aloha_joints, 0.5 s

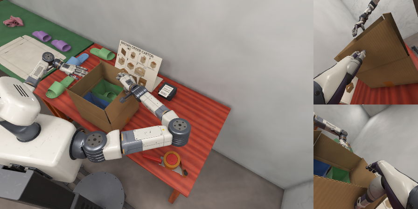R joints 83 71 -97 117 71 -8 11, 553 -172 332, 40 41 -82, 57 59 57, 96, tips 13 -14 122, 21 105 125, 4 106 126, -13 106 122, -28 103 103. L joints 54 27 -30 56 98 -92 -79, 624 178 239, -1 -35 -93, 4 93 -36, 29, tips 56 -104 75, 27 -143 97, 4 -153 103, -17 -142 101, -40 -123 85. Torso joints 791. Base. Camera -180 -479 1200, 58 6 -81, 15 -99 3
[0.938, 0.469, -0.523, 0.979, 1.704, -1.597, -1.380, 0.31, 0.056, -0.104, 0.075, 0.027, -0.143, 0.097, 0.004, -0.153, 0.103, -0.017, -0.142, 0.101, -0.040, -0.123, 0.085, 1.451, 1.240, -1.687, 2.047, 1.234, -0.132, 0.201, 1.00, 0.013, -0.014, 0.122, 0.021, 0.105, 0.125, 0.004, 0.106, 0.126, -0.013, 0.106, 0.122, -0.028, 0.103, 0.103, 0.791, 0.000, 0.000, 0.000]

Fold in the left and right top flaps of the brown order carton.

[0.933, 0.476, -0.554, 1.012, 1.724, -1.572, -1.362, 0.31, 0.056, -0.103, 0.075, 0.027, -0.143, 0.096, 0.004, -0.154, 0.102, -0.017, -0.145, 0.097, -0.040, -0.124, 0.085, 1.405, 1.214, -1.633, 2.039, 1.166, -0.155, 0.270, 0.93, 0.017, -0.010, 0.124, 0.021, 0.105, 0.124, 0.004, 0.106, 0.126, -0.013, 0.106, 0.122, -0.028, 0.104, 0.103, 0.791, 0.000, 0.000, 0.000]
